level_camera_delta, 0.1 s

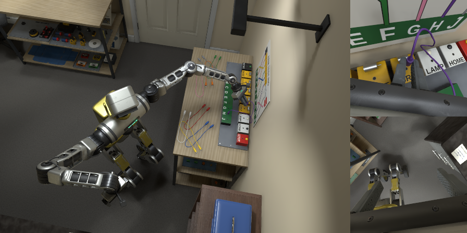R -238 1299 305, 0 100 0, -65 0 -76, 110. L 521 1524 976, 57 69 -46, -62 -1 -78, 12. Base. Camera 1634, 2 87 49, 100 -3 0

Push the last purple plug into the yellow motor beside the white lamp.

R500500500 L505507505498504496489 B500500500
